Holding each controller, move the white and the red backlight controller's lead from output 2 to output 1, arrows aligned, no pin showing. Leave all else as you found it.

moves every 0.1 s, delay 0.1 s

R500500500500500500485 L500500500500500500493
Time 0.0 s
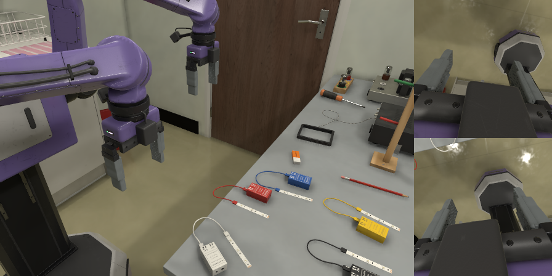C533 R466590356500600500443500418094e390538320 L496583448500600500443500418094e416505434

R500502499501501498500 L500502493499501500500e500501494
R501504498503502495485 L500505482499502499493e499503485
R502508495506503490500 L501509465498505498500e497504479
R503511492509504486486 L501512450497507497493e495505478
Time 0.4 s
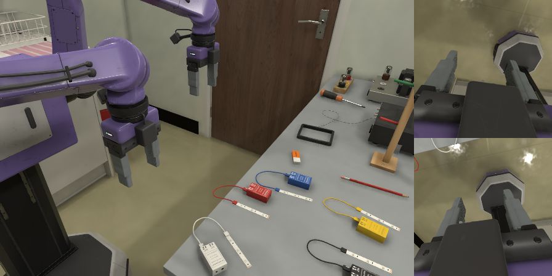C533 R466591356503600501442503418064e390539318 L496584445500600499442500418080e416505433

R503514490511505483500 L501515438495509496500e495505480
R503515491512506481485 L501517432495509496492
R504515491513507480500 L502518429494510495500
R504515491513507479485 L502519428494510495493
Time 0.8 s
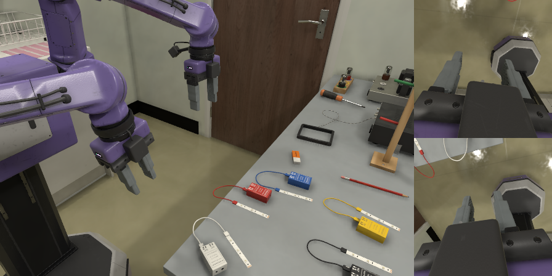C533 R467595353521597512440522423035e384543306 L497589426504600495435499424065e415507426

R504515490513507479500 L502519427494510495500
R503514490513507479500 L501519427494510495500
R503514490513506479500 L501518427494510495500e508505490
R503514490513506479500 L501518427493510495500e512505493
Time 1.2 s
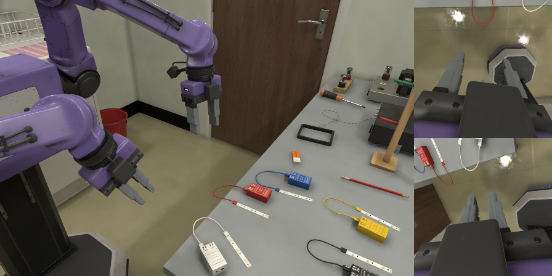C533 R468600350543587522442546432020e376551292 L498595404508599489427498431058e416509420

R503514490513506479500 L501518427493510495500e517505497
R503513489513507479500 L502518426493510495500e518508492
R502513489513507479500 L502518426494510495500e522511491
R502513489513507479500 L502519426494511495500e523514487
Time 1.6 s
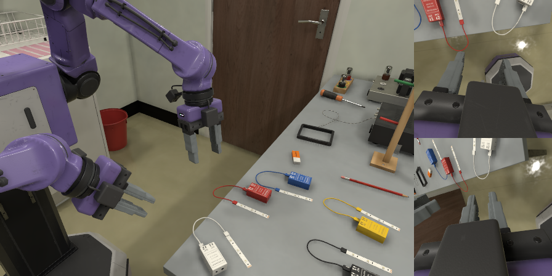C533 R470604347564571530451567444020e367560283 L498601381512598482420498440058e420511418

R501513489513506479500 L502521427494510495500e524517485
R501512489513506479500 L502524429494510495500e527520483
R501511489512506479500 L502530434494509496500
R501511489512506480500 L503536440494508496500
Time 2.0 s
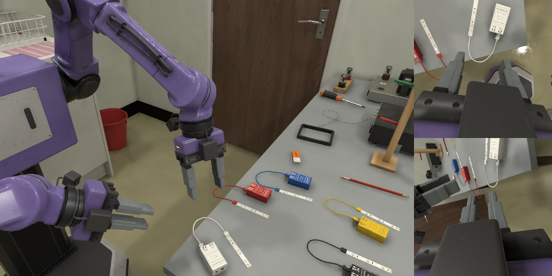C533 R470608343580550533465584458020e359572278 L499608358514596475414499449058e427516413

R501511489511506482500 L504540453495506497500
R500509490509505485500 L504539467
R500506492506504489500 L503531481
L502518491
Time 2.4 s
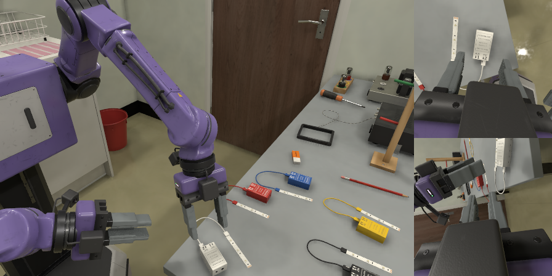C533 R470612340589531533479593470020e352588276 L500620344515594470411500455058e435525406

R500501498502501497500 L501508497
hold
hold
R501500500
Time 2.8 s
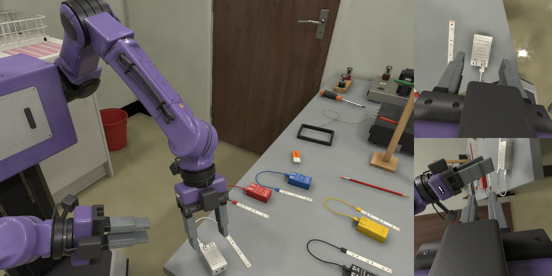C533 R470612339591526533483595473020e349594277 L501623342515594470411500455058e437528404

L501501499
L504508495
L507517490500499500500
L510526487e516522491
L510531486500498500492e517525490
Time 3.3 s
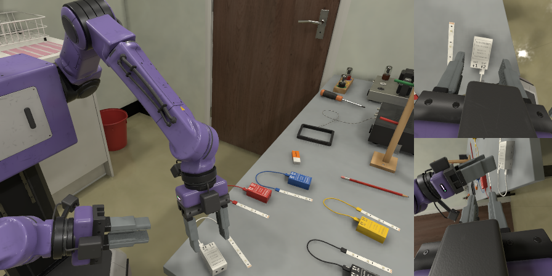C533 R471612339591526533483595473020e349594277 L501625341515594469411500455058e438529403

R500500500 L508529488
L506524491
L503515494
hold
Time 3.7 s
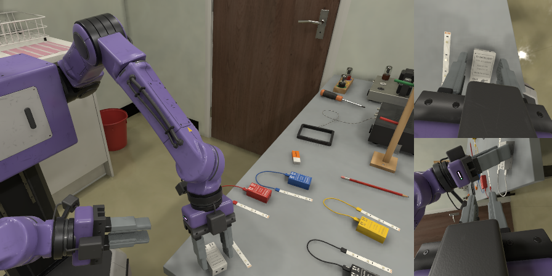C533 R471612339591526533482595473020e349594277 L504634337515594470411500454050e443537400

hold
L500500500500500499460
L500500500500500499460
L500500500500500500461
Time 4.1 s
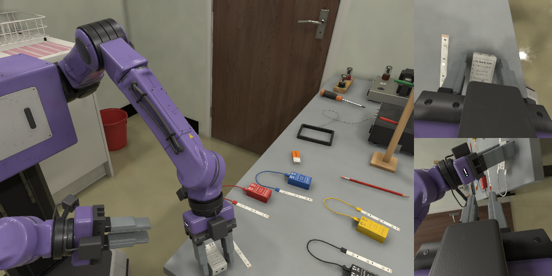C533 R471612339591526533483595473020e349594277 L505636336516594470411500453039e444538399

hold
hold
hold
hold
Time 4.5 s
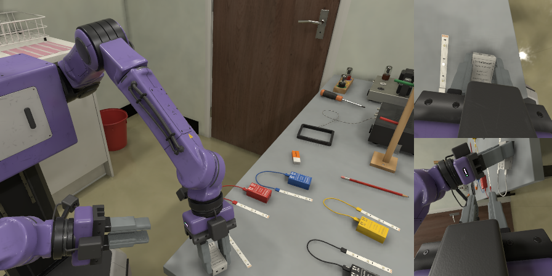C533 R471612339591526533483595473020e349594277 L505636336516594470411500453034e444538399

hold
R505501502 L500491500499500500500
R510503504 L499481500498501501500
R517505506 L499467499495502503500
R522506508 L498460499492504505500
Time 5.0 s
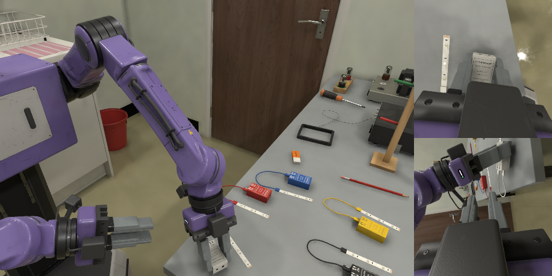C533 R472613340591526533483595473020e351594278 L505633336515594469411499454034e443537400

R527508510 L497462499488505507500
R530508511 L497469498485506509500
R529508511 L497477498484506509500
R526508509 L498483498485506509500
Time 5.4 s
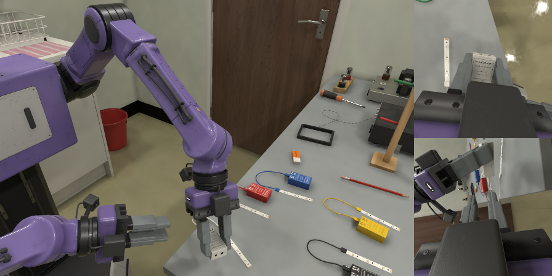C533 R481615343591526533483595473020e358596280 L504622336507590456410487459034e446531409

R521507508 L498488499487505507500
R516505506 L498491499490504505500
R510503504 L499494499494502503500
hold
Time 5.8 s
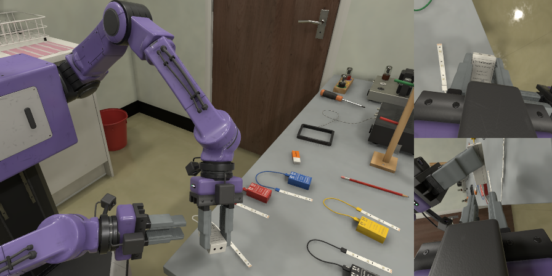C533 R488617345591526533482595473020e365597284 L503618335498583444409475467034e453531418

hold
hold
hold
hold
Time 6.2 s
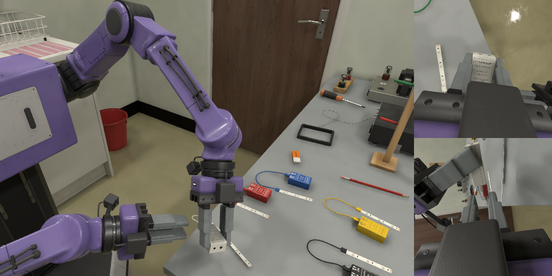C533 R488617346591526533483595473020e366597285 L503618335497582443409474467034e454532420

hold
hold
hold
hold
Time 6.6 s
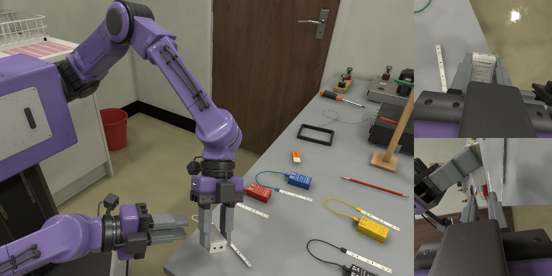C533 R488617346591526533483595473020e366597285 L503618335497582443409474467034e454532420

R506501502499500499500
R513503505
R520505507e517505512
R523505509e520504514
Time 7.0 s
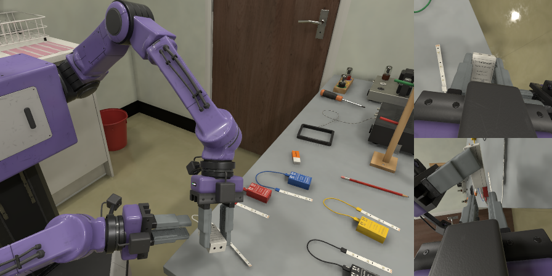C533 R490618347591526533483595472020e368598286 L503617335497582443409474467034e454532420

R521505508499500500500e518503513
R517504506e515502511
R511503504
hold
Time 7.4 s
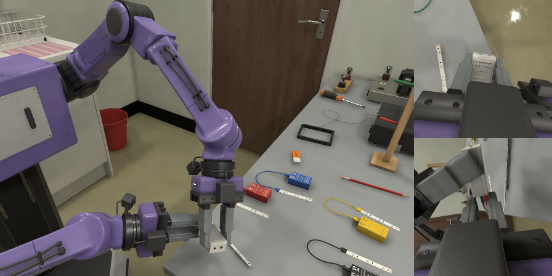C533 R497620349591526532483594471020e373599290 L503618335497582443409474467034e454532420

hold
R500500501500500500480
hold
hold
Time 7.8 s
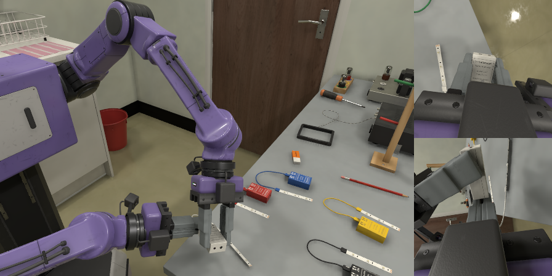C533 R498620349591526532483594471003e375599291 L503618335497582443409474467034e454532420

hold
hold
hold
R499500503
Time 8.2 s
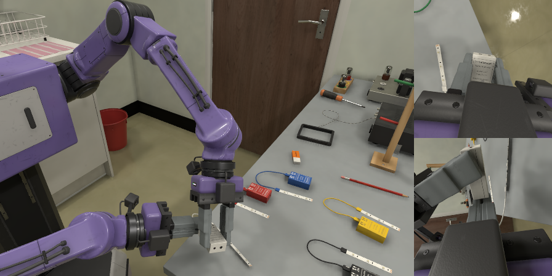C533 R498620349591526532483594471003e375599291 L503618335497582443409474467034e454532420

R498501505
R497501508
R496502510
R499502511 L500499499499500500500
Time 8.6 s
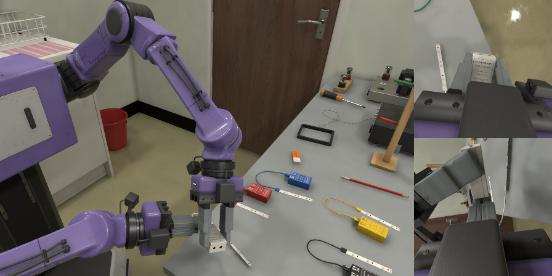C533 R498620350591526532483594471003e375600291 L503618335497583444409474467034e454532420

R503503509
R508503505
R511503503
R510502501
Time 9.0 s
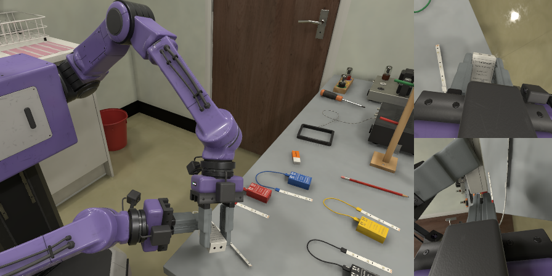C533 R499621353591526532483594471003e376601293 L503618335497582443409474468034e455532420

R507500498
hold
R501499498
hold
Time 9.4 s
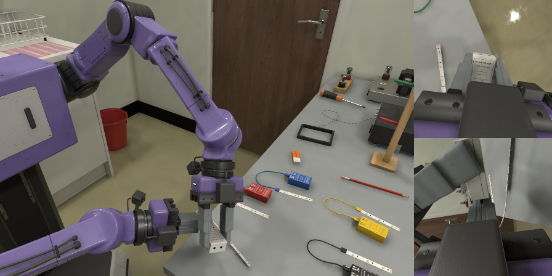C533 R501621353591526532483594471003e378600294 L503618335497582443409474468034e455532420

hold
hold
R500500499
hold
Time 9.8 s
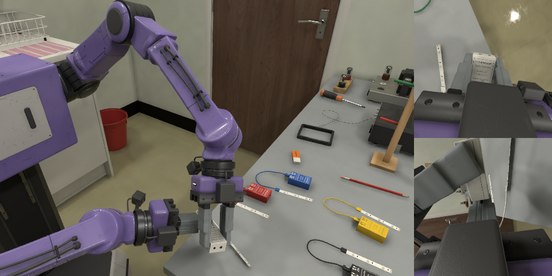C533 R501621353591526532483594471003e378600294 L503618335497582443409474468034e455532420

R501500497
R501500496
R502499494
R502498492
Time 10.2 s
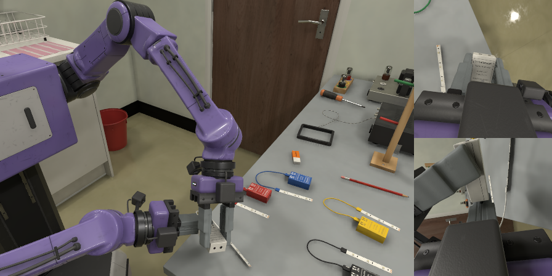C533 R501621352591526533483594471003e378600294 L503617335497582443409474468034e455532420

R503497490
R504497488
R504497487
R504497486
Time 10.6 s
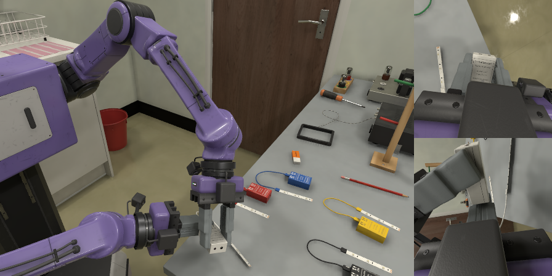C533 R502621351590526534484594471003e378598293 L503617334497581442409474468034e455532420

R503497487499502500500
hold
R501499495
R501500499
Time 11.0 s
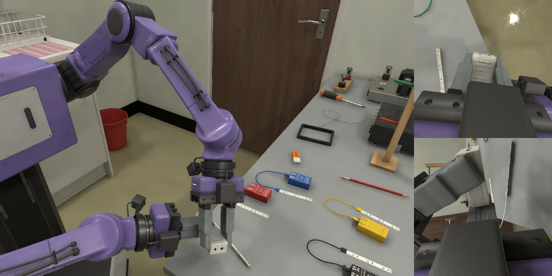C533 R502620349590526534483594471003e378596292 L504617334497581442409474468034e455532420

R500501502
R500501503
R499501503
hold
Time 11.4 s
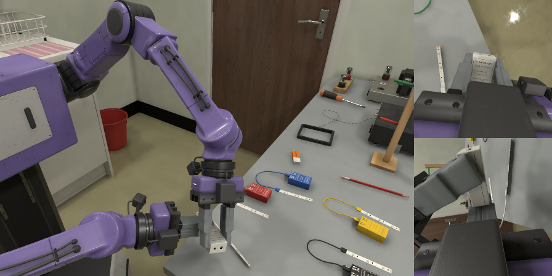C533 R502621350591526532483594471003e378598293 L503617335497582443409474468034e455532420

hold
hold
R500500501500500500517
hold
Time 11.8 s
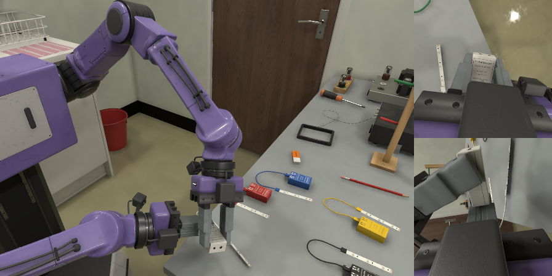C533 R502621351591526532483594471005e378598293 L503618335497582443409474468034e455532420

hold
hold
R497499499
R486496496
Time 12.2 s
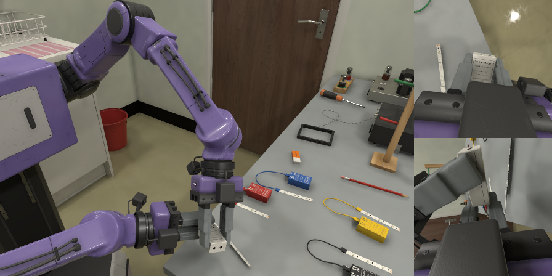C533 R502621351591526532483594471020e378599293 L503618335497582443409474468034e455532420

R473492491 L500500500
R457487485e462500474 L500502500503499499500
R445484481 L500504500505498497500
R439482479 L501508501509497495500
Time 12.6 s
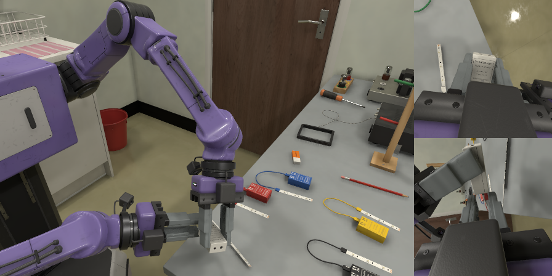C533 R493619348591526532483594471020e373598289 L503618335497583444409474467034e454532420

R438482479 L502512501513495493500
R446484482 L503518502517494491500
R457487486 L503523502518493490500
R473492492 L503531502517494491500
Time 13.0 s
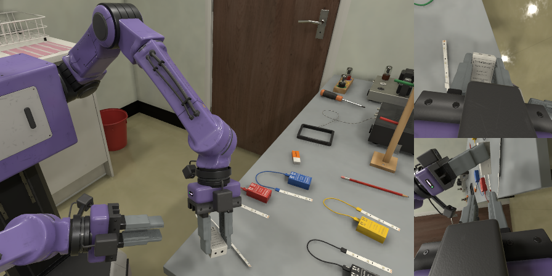C533 R475613341591526532483594471020e356596279 L504622336506590456409486460034e449531412

L503537501513495493500
L502537502509497495500
L501531501505498497500
L500519501
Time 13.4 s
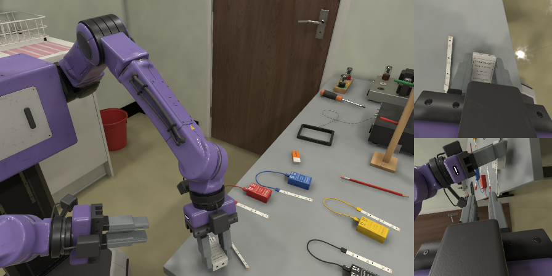C533 R470612340591526532483594471020e349594277 L505633336514594470411499454034e444536401

hold
hold
hold
hold
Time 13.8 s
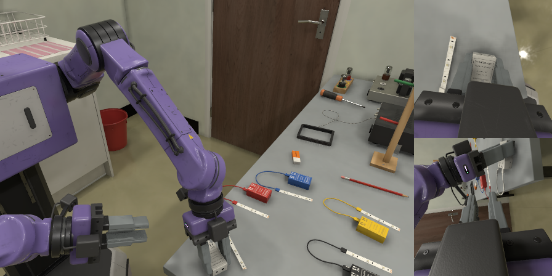C533 R470612340591526532483594471020e349594277 L505636336515595471411500454034e444539399

hold
hold
hold
hold
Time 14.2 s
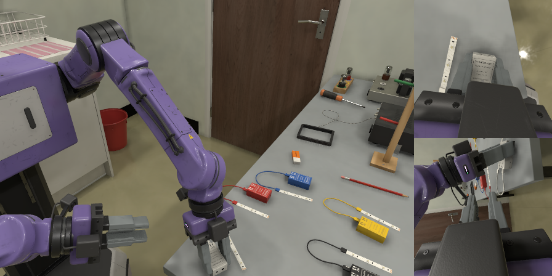C533 R470612340591526532483594471020e349594277 L505636336515595471411500454034e444539399

hold
hold
hold
hold
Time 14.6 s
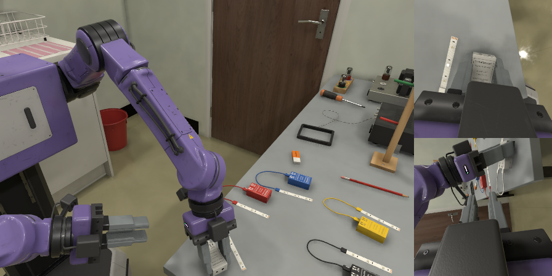C533 R470612340591526532483594471020e349594277 L505636336515595471411500454034e444539399

hold
hold
hold
L500500500500500500514
hold
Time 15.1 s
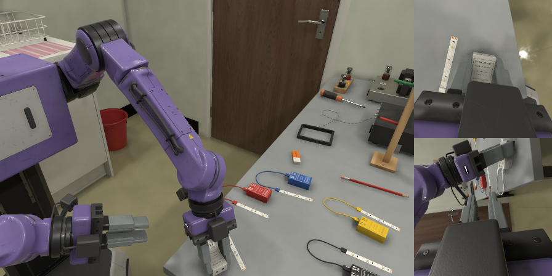C533 R470612340591526532483594471020e349594277 L505636336515595471411500454034e444539399

hold
L500500500
L499495501
L498486504
L497473509500499500504
